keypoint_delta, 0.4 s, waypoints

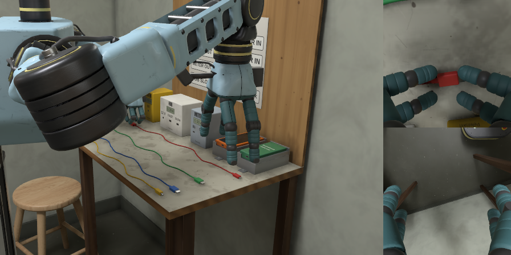R 66 236 643, 0 100 0, -29 0 96, 112, tips 19 -66 131, 19 66 131, -19 66 131, -19 -66 131. L -222 516 1570, -3 100 -2, -44 0 90, 21, tips 19 19 109, 19 -18 109, -19 -19 110, -19 19 110. Base. Camera 520, 1 32 95, 100 -2 0

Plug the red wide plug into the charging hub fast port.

R500500500499500500500500500 L503490498486499488518499502t500502500i500497500m500498499r500502499
